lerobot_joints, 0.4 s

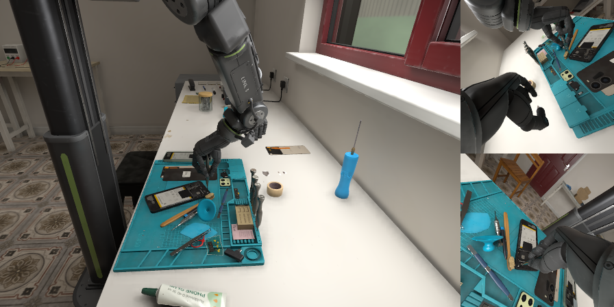R joints 59 34 -122 75 107 -64 -147, 305 -224 828, -3 7 -100, -100 0 3, 1, tips 13 30 105, 19 40 105, 5 47 106, -8 35 52, -18 33 47. L joints 66 0 -135 58 156 -12 -76, 434 -70 845, -6 0 -100, -13 99 1, 14, tips 14 -21 91, 14 -59 92, 5 -37 63, -8 -33 55, -18 -33 50. Torso joints 927. Base. Camera 324 -808 1180, 6 89 -45, 100 -6 2
{"right_j1.pos": 59.4, "right_j2.pos": 33.6, "right_j3.pos": -122.0, "right_j4.pos": 75.1, "right_j5.pos": 107.5, "right_j6.pos": -63.8, "right_j7.pos": -146.9, "right_grip.pos": 1, "right_thumb_x.pos": 12.6, "right_thumb_y.pos": 29.7, "right_thumb_z.pos": 104.6, "right_index_x.pos": 19.0, "right_index_y.pos": 39.5, "right_index_z.pos": 104.7, "right_middle_x.pos": 5.0, "right_middle_y.pos": 46.8, "right_middle_z.pos": 105.6, "right_ring_x.pos": -8.3, "right_ring_y.pos": 34.7, "right_ring_z.pos": 51.6, "right_little_x.pos": -18.3, "right_little_y.pos": 33.3, "right_little_z.pos": 46.6, "left_j1.pos": 66.3, "left_j2.pos": 0.4, "left_j3.pos": -134.9, "left_j4.pos": 58.1, "left_j5.pos": 156.4, "left_j6.pos": -12.4, "left_j7.pos": -76.3, "left_grip.pos": 18, "left_thumb_x.pos": 14.0, "left_thumb_y.pos": -20.6, "left_thumb_z.pos": 90.6, "left_index_x.pos": 14.2, "left_index_y.pos": -58.5, "left_index_z.pos": 91.8, "left_middle_x.pos": 5.4, "left_middle_y.pos": -36.7, "left_middle_z.pos": 62.5, "left_ring_x.pos": -8.0, "left_ring_y.pos": -33.4, "left_ring_z.pos": 55.4, "left_little_x.pos": -18.1, "left_little_y.pos": -32.8, "left_little_z.pos": 49.7, "t1.pos": 927.3, "forward.pos": 0.0, "left.pos": 0.0, "turn_left.pos": 0.0}

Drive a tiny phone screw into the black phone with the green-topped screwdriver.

{"right_j1.pos": 59.3, "right_j2.pos": 33.5, "right_j3.pos": -121.9, "right_j4.pos": 74.9, "right_j5.pos": 107.5, "right_j6.pos": -63.8, "right_j7.pos": -147.0, "right_grip.pos": 0, "right_thumb_x.pos": 12.2, "right_thumb_y.pos": 33.7, "right_thumb_z.pos": 103.6, "right_index_x.pos": 18.9, "right_index_y.pos": 39.1, "right_index_z.pos": 104.7, "right_middle_x.pos": 5.6, "right_middle_y.pos": 44.2, "right_middle_z.pos": 104.9, "right_ring_x.pos": -8.3, "right_ring_y.pos": 34.8, "right_ring_z.pos": 51.6, "right_little_x.pos": -18.1, "right_little_y.pos": 33.3, "right_little_z.pos": 46.5, "left_j1.pos": 66.2, "left_j2.pos": 0.4, "left_j3.pos": -134.8, "left_j4.pos": 58.1, "left_j5.pos": 156.5, "left_j6.pos": -12.5, "left_j7.pos": -76.4, "left_grip.pos": 18, "left_thumb_x.pos": 14.0, "left_thumb_y.pos": -20.4, "left_thumb_z.pos": 90.6, "left_index_x.pos": 13.6, "left_index_y.pos": -57.9, "left_index_z.pos": 92.0, "left_middle_x.pos": 5.4, "left_middle_y.pos": -36.7, "left_middle_z.pos": 62.6, "left_ring_x.pos": -8.1, "left_ring_y.pos": -33.5, "left_ring_z.pos": 54.9, "left_little_x.pos": -17.8, "left_little_y.pos": -32.3, "left_little_z.pos": 49.9, "t1.pos": 927.3, "forward.pos": 0.0, "left.pos": -0.1, "turn_left.pos": 0.0}
